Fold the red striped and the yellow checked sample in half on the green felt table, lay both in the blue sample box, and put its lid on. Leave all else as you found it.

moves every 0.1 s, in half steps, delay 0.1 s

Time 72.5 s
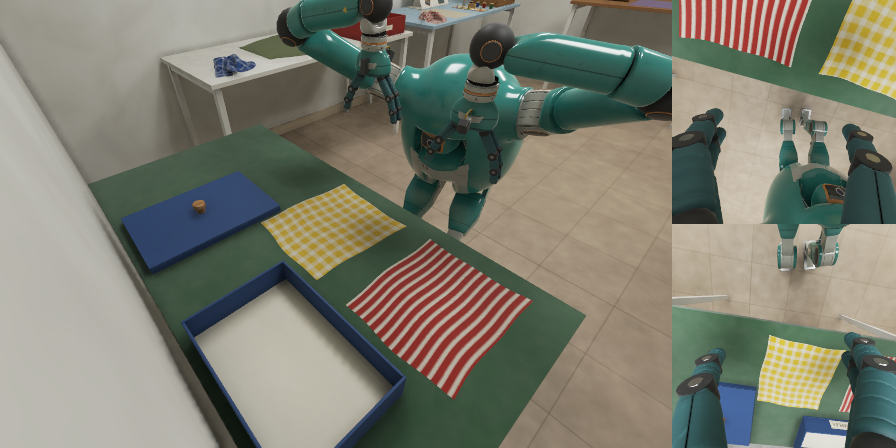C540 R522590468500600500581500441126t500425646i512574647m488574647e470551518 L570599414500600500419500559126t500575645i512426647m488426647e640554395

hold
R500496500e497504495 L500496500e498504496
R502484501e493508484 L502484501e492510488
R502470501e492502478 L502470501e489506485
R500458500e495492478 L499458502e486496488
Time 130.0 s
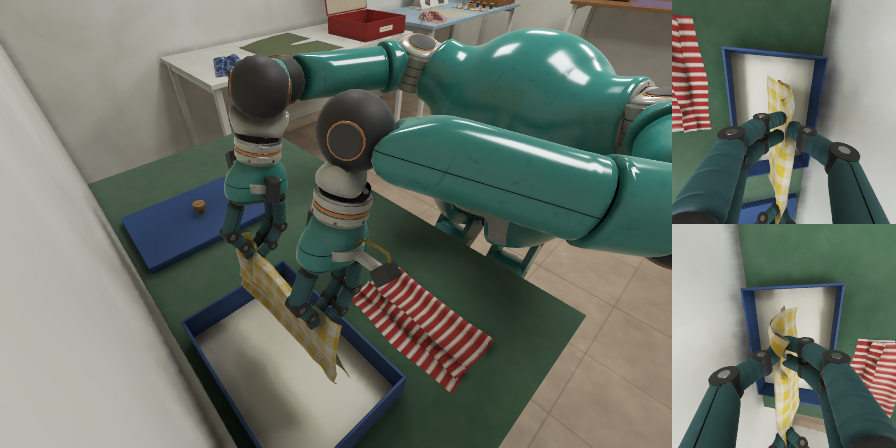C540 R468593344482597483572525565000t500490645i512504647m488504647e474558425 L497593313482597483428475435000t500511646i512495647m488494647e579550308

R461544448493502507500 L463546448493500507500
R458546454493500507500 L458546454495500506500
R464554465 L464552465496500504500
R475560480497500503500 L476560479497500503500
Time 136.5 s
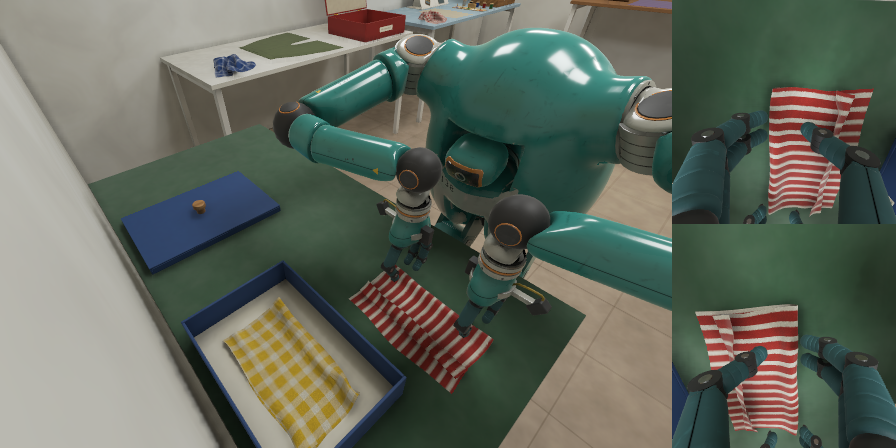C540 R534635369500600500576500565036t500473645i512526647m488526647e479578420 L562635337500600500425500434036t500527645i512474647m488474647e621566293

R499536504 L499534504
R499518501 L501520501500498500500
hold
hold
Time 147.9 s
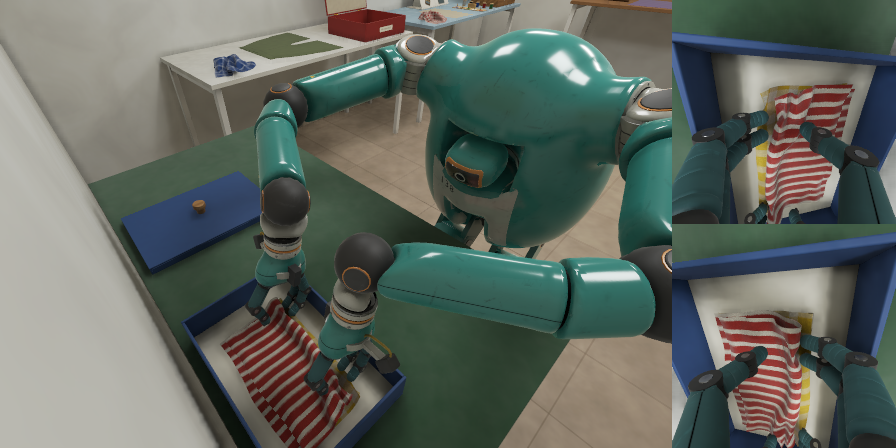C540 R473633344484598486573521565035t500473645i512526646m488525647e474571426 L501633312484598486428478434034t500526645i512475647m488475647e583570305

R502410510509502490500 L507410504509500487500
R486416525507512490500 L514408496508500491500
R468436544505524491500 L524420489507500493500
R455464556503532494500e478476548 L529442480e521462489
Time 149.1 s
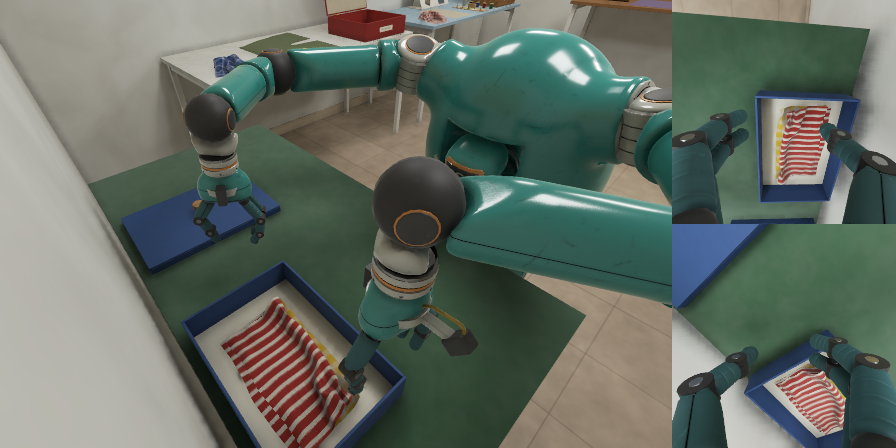C540 R450612374495600497599505514057t500462645i512536646m488536647e466560449 L517600304496600496426495433079t500549645i512452647m488452647e593553300

R444504565500538497500e495490547 L531478477503498497500
R445504564500536497500 L531478477
R445504564501536499500 L533478476501500499500
R447504562501538499500 L533480478
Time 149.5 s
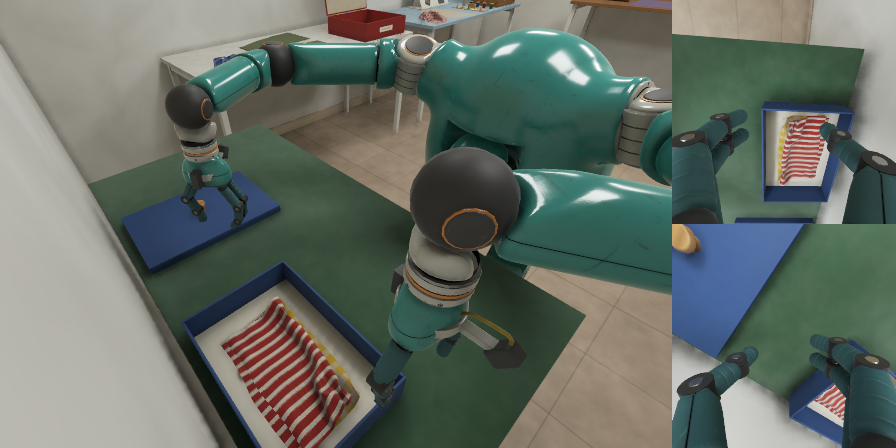C540 R438613388496600498599504486057t500462645i512536646m488536647e466559459 L524595299497600498426496433079t500549645i512452647m488452647e599551298

R445504564500538497500 L531480477501500499500
R445504564500538497500 L531478477
R445504564500538497500 L531478477501500499500
R444504565501536499500 L533478476501500496500
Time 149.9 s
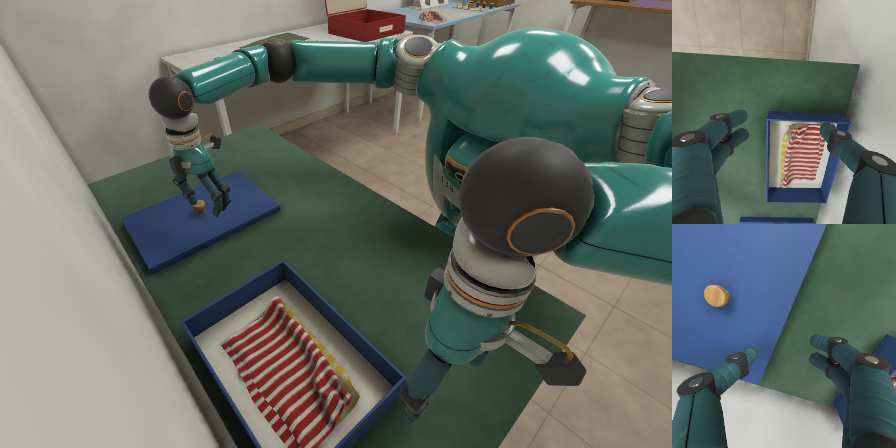C540 R425614404498600499590501455057t500462645i512536646m488536647e466559466 L532590293498600498426498433079t500549645i512452647m488452647e605549296

R444508565501536499500 L531478474
R443514567501536499500e504498517 L530478476501500499500
R444522565500534500500 L529480477
R455526556500526500500 L522484479
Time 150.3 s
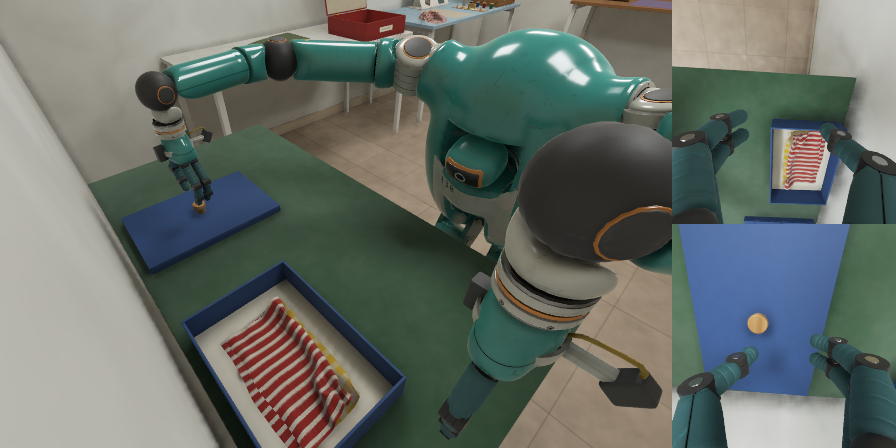C540 R413616418500600500574500433057t500462645i512536646m488536647e466559470 L539586288500600499426500433079t500549645i512452647m488452647e610547296

R467526543500516500500 L513488485
R483516522500508500500 L507494493
L503500497
R499500499
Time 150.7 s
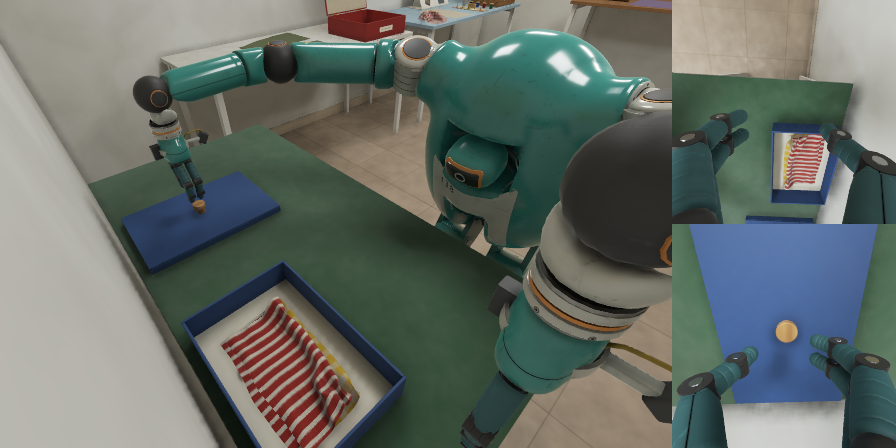C540 R407620426500600500566499425057t500462645i512536646m488536647e466561471 L542583286500600499426500433079t500549645i512452647m488452647e613546295

hold
R500500500 L500500500
R503502500
R507520501
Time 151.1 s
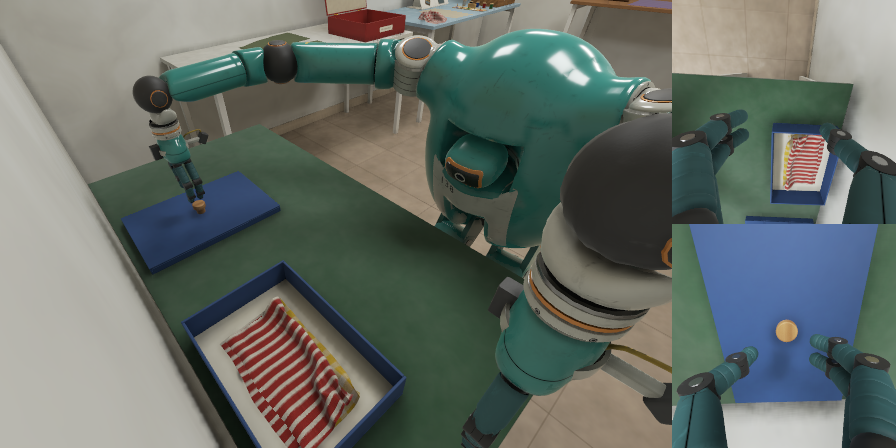C540 R407620426500600500566500425057t500462645i512536646m488536647e466561471 L542584286500600499426500433079t500549645i512452647m488452647e613546295

R513538501
R511550502
R506552503
R501548501
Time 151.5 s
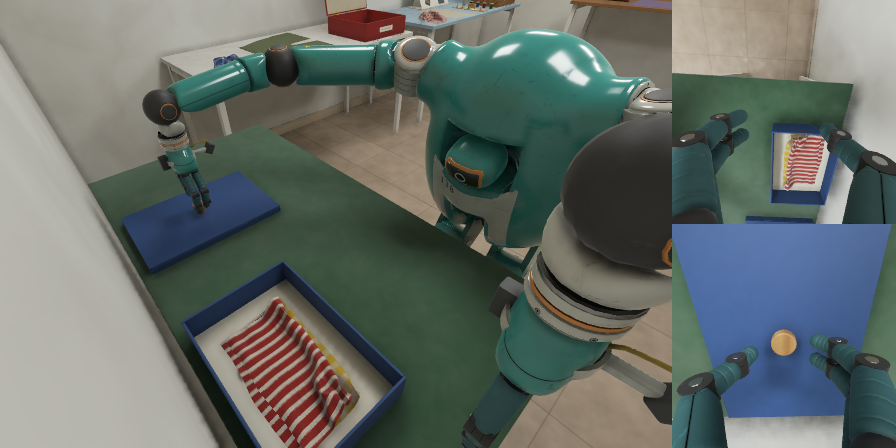C540 R409629426500600500566500425057t500462645i512536646m488536647e466564473 L542584286500600499426500433079t500549645i512452647m488452647e613546295

R500540500
R501522499
R501508501
R501504501501500501500
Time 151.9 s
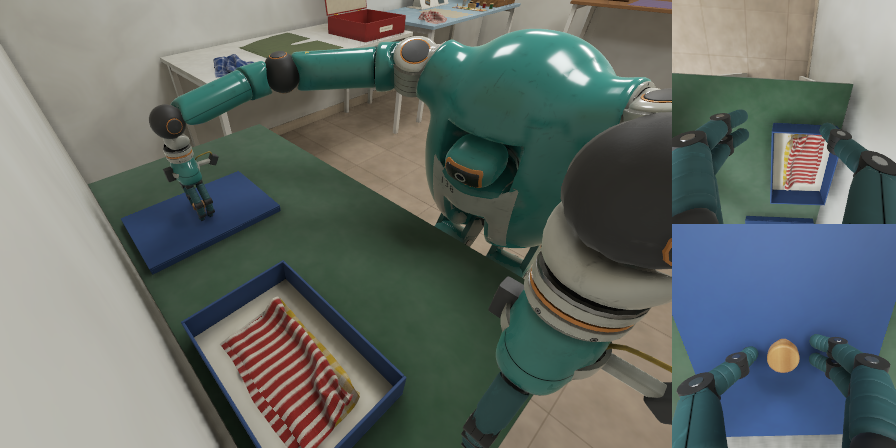C540 R409635426500600499566500425056t500462645i512536646m488536646e466568473 L542584286500600499426500433079t500549645i512452647m488452647e613546295

hold
hold
R500506503t500504500i500496500m500496500
R502508504t500512500i500488500m500488500
Rt500512500
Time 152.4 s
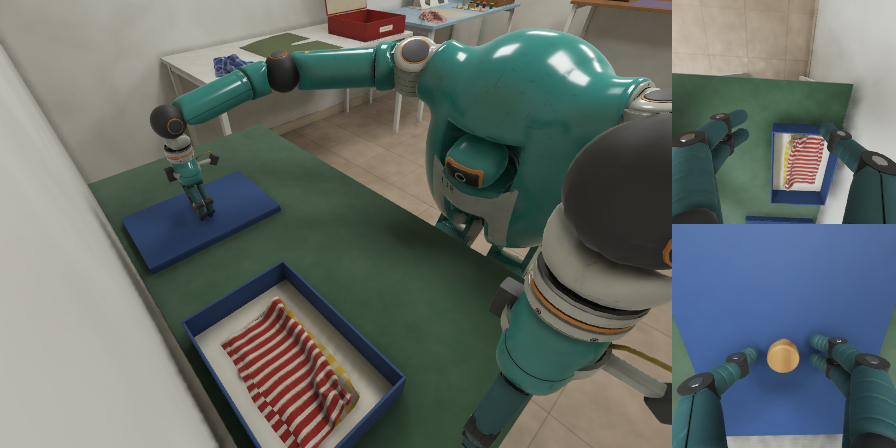C540 R409635426500600500566500425056t500463645i512536646m488536646e466568473 L542584286500600499426500433079t500549645i512452647m488452647e613546295

Rt500512500i500488500m500488500
Rt500512500i500489500m500488500
Rt500512500i500489500m500489500
Rt500508499i500493500m500493500
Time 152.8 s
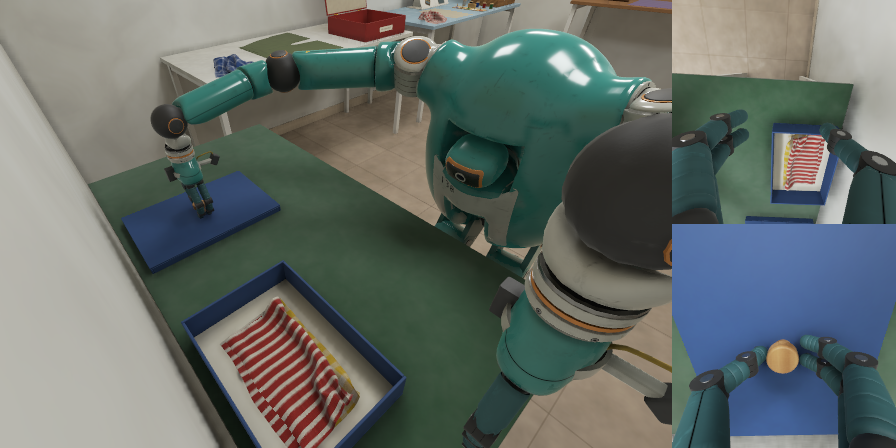C540 R409635426499600500566500425032t500475646i512524646m488524646e466567474 L542584286500600499426500433079t500549645i512452647m488452647e613546295

Rt500511496i500493498m500493498
Rt500521491i500487495m500487495
Rt500527487i500482492m500481492
Rt500524488m500484493
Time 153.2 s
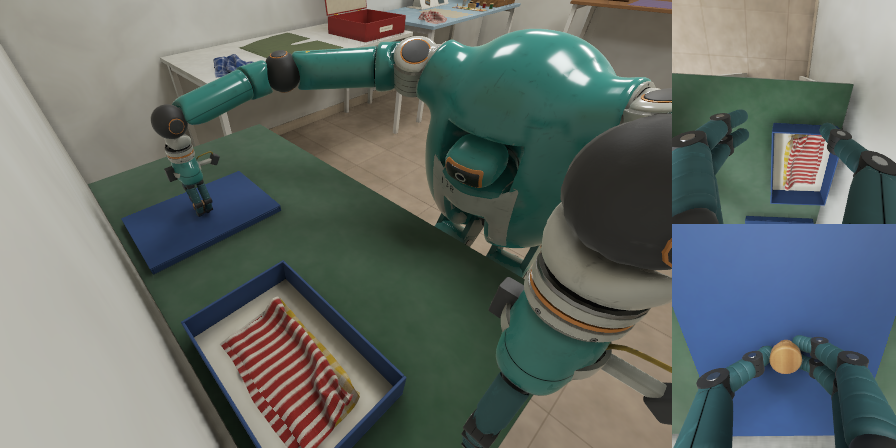C540 R409635426499600500566501425019t500481645i512517646m488516646e466567474 L542584286500600499426500433079t500549645i512452647m488452647e613546295

Rt500523489i500482493m500483493
hold
hold
hold
R503476503
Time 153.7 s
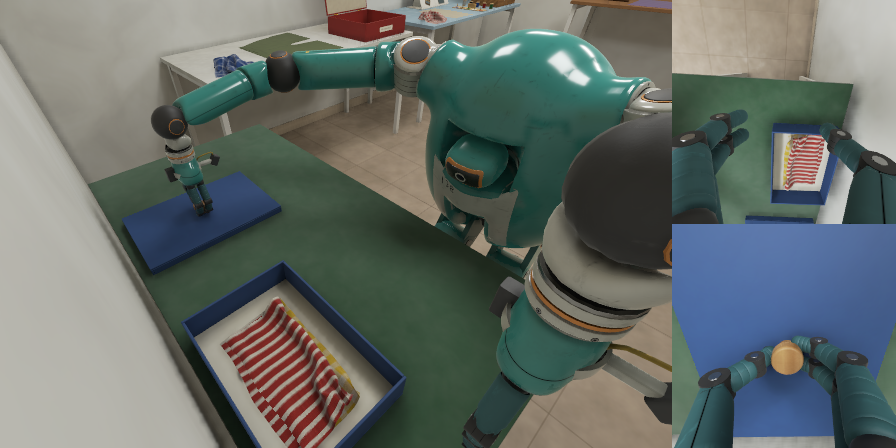C540 R409635426499600500566501425014t500484644i512516645m488515645e466568474 L542584286500600499426500433079t500549645i512452647m488452647e613546295

R510446504500498497500
R528422499499494499500e504454528
R552420487499488499500
R569430474499482499500
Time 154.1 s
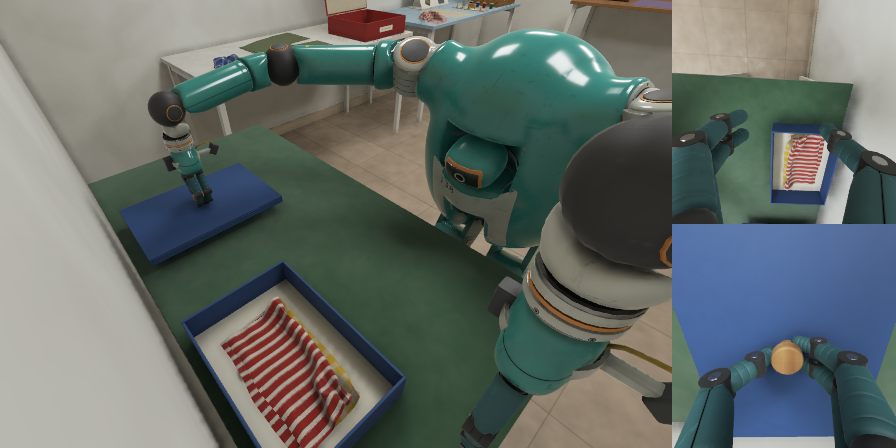C540 R412626426500600500568500427014t500484644i512516645m488515645e467562477 L542583286500600499426500433079t500549645i512452647m488452647e613546295

R580446462499478499500
R581462452500472500500
R575474444501466499500
R566486439500464497500
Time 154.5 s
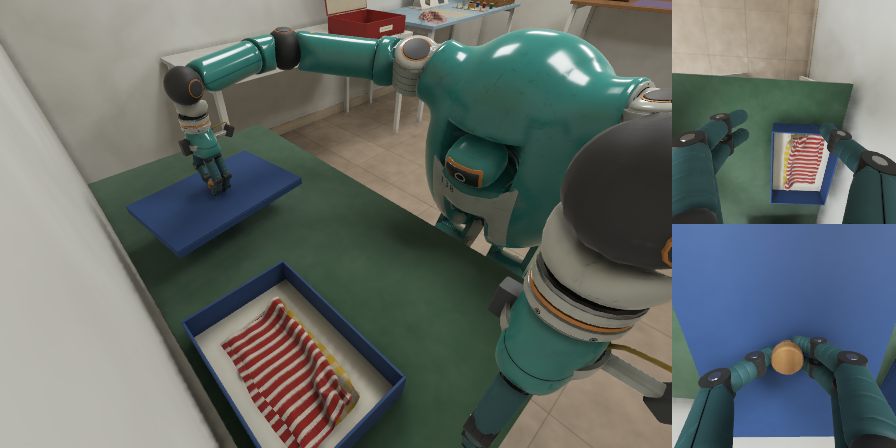C540 R426615420500600499577500436014t500484644i512516645m488515645e468556482 L542584286500600499426500433079t500549645i512452647m488452647e613546295

R558494436499464499500e493500466
R555498436500464500500
R553498438500464500500
R553500438499466499500
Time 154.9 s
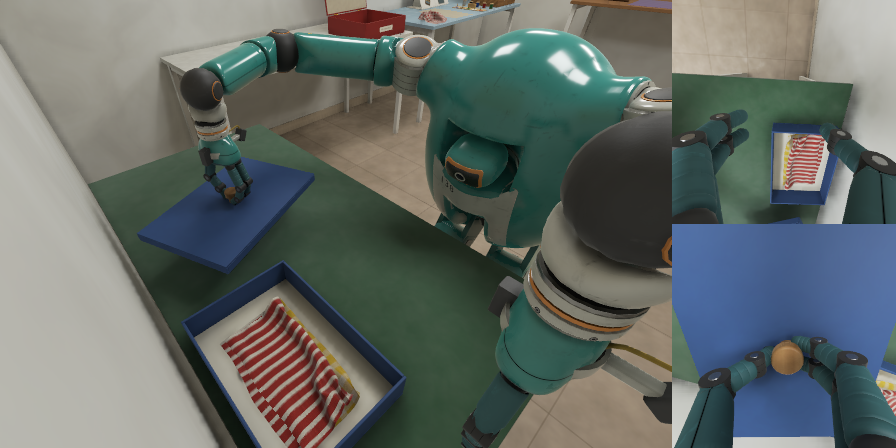C540 R442612405500600500593500462014t500484644i512516645m488515645e467556476 L542583286500600499426500433079t500549645i512452647m488452647e613545295

R552498436499466499500
R553498438500464500500
R555498436500464500500
R553498438499466499500e500502443
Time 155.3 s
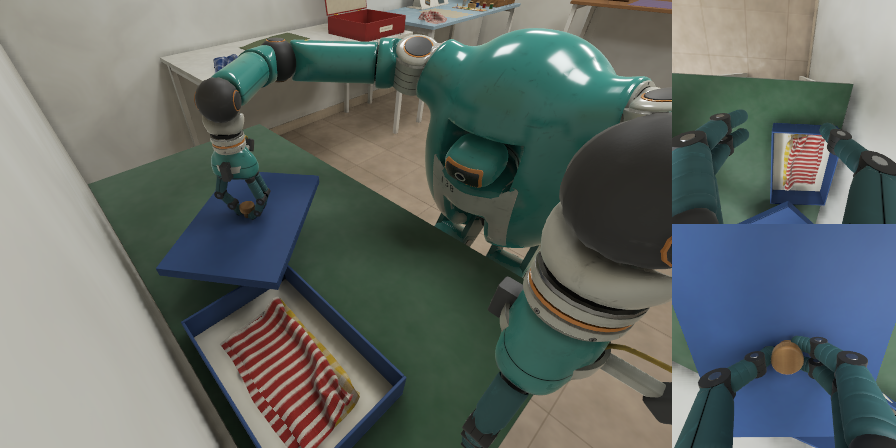C540 R452612393501600500599499485014t500484644i512516645m488515645e466559465 L542584286500600499426500433079t500549645i512452647m488452647e613545295

R553498438499466499500
R553498438500464500500
R553500438500464500500
R552498436500464500500
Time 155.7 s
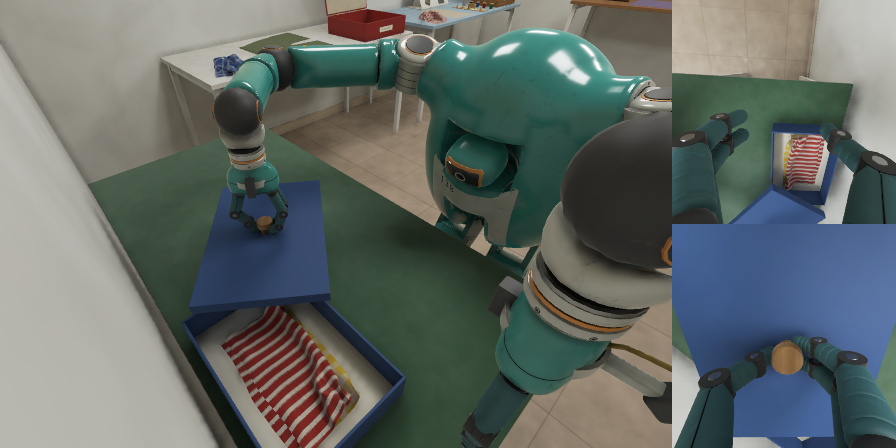C540 R465612378501600500599499515014t500484644i512516645m488515645e466560452 L542584286500600499426500433079t500549645i512452647m488452647e613545295

R552498436500466500500
R552498434497466500500
R550500429497464500500
R541500419500466500500e531496418
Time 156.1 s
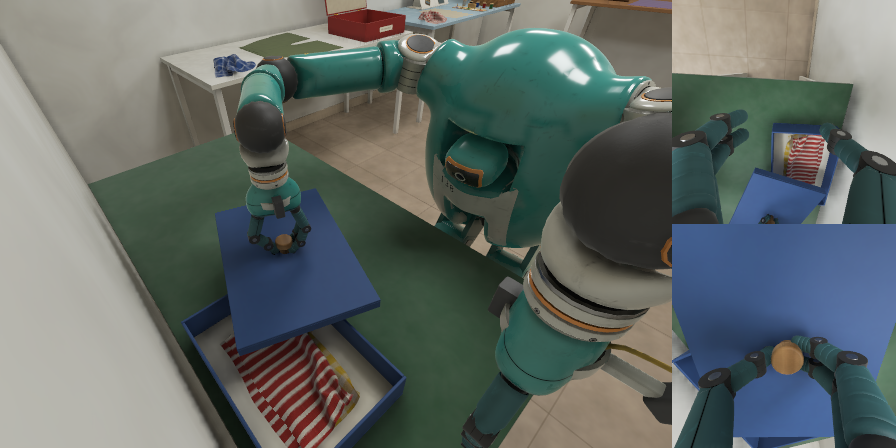C540 R476612364501600500591499540014t500484644i512516645m488515645e469561438 L542584286500600499426500433079t500549645i512452647m488452647e613545295

R532502408500468500500e541492407
R519502398499474501500t500522490
R507506396499480501500
R498510407499484501500
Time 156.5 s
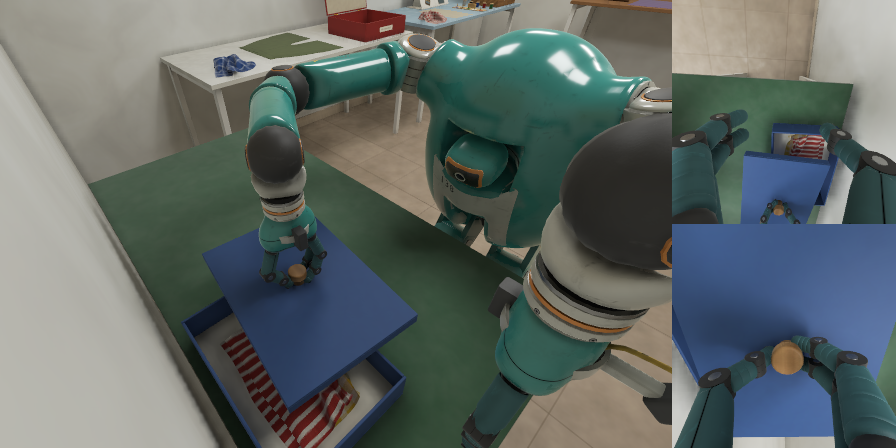C540 R483612344501600500579499561014t500484644i512516645m488515645e478561418 L542584285500600499426500433079t500549645i512452647m488452647e613545295

R492516417499488501500
R488520433499494501500
R486524450
R487520470
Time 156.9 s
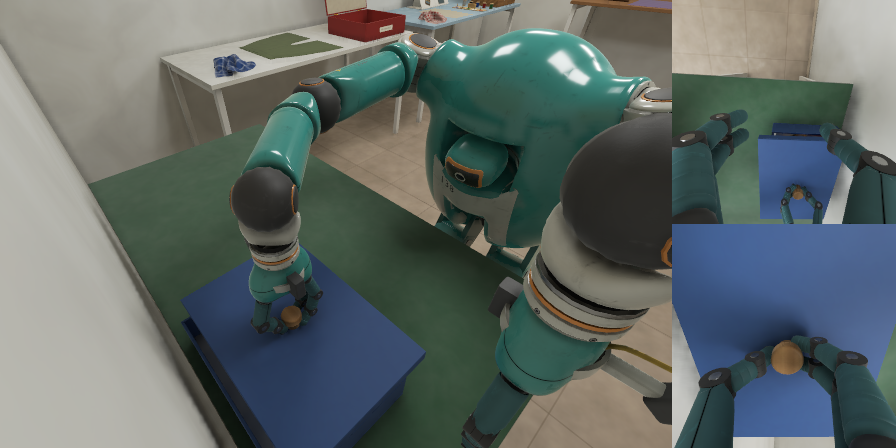C540 R482615326501600500573499568014t500484644i512516645m488515645e494561400 L542584285500600499426500433079t500549645i512452647m488452647e613545295

R492508488499500501500
hold
R499500501
hold
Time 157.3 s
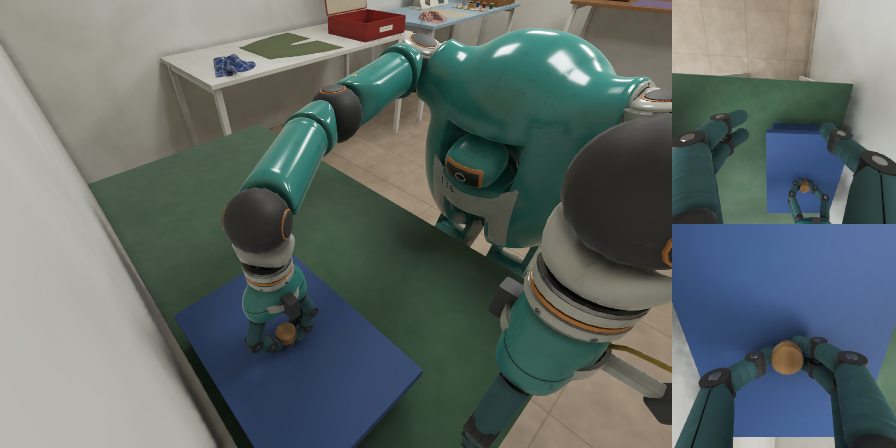C540 R481618322500600499573500568014t500484644i512516645m488515645e501561394 L542584286500600499426500433079t500549645i512452647m488452647e613545295

R496500502
R493500505
R490502505
R492504503499500501500
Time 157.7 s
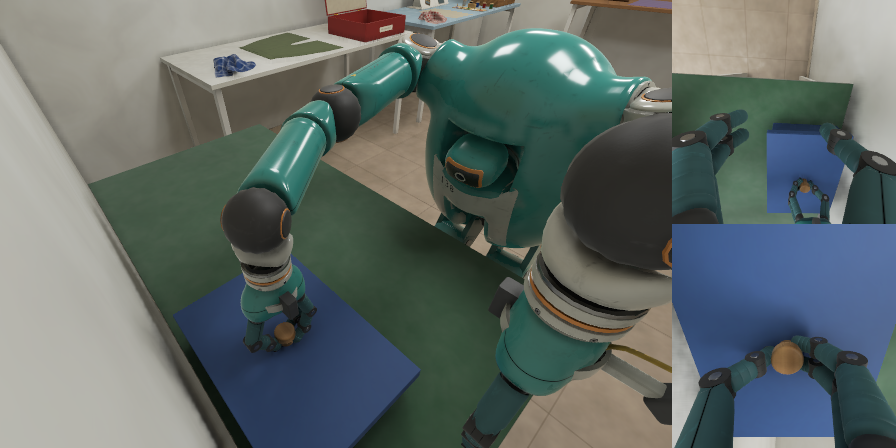C540 R480618322500600499573500568014t500484644i512516645m488515645e500562395 L542584285500600499426500433079t500549645i512452647m488452647e613545295

R494506503
R494510503
R499510501501502501500
R501510499
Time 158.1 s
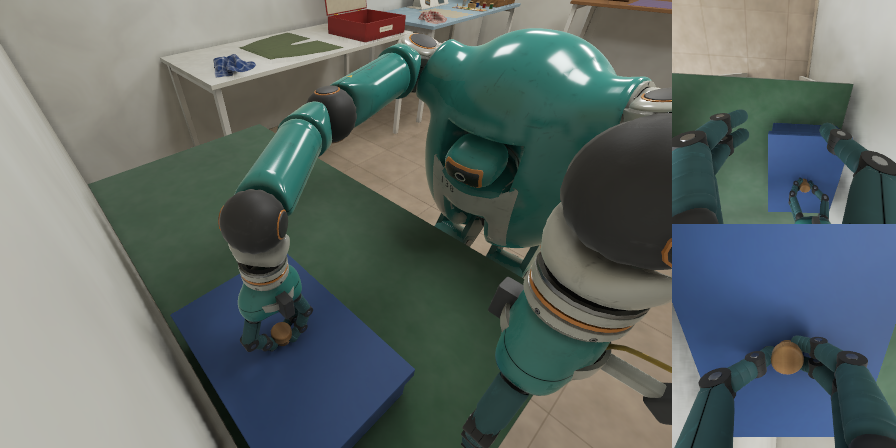C540 R478620323500600499573501568014t500484644i512516645m488515645e499563396 L542584286500600499426500433079t500549645i512452647m488452647e613545295

R501510499500500500500
R500510500
R499510501
R499510501
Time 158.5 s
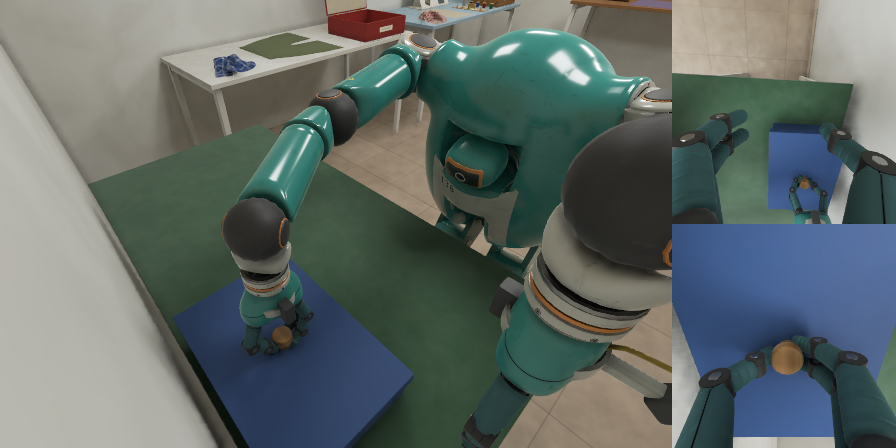C540 R478622323499600499573501568014t500484644i512516645m488515645e500564395 L542584285500600499426500433079t500549645i512452647m488452647e613545295

R501512501
R501510501
R500510500
R500514500
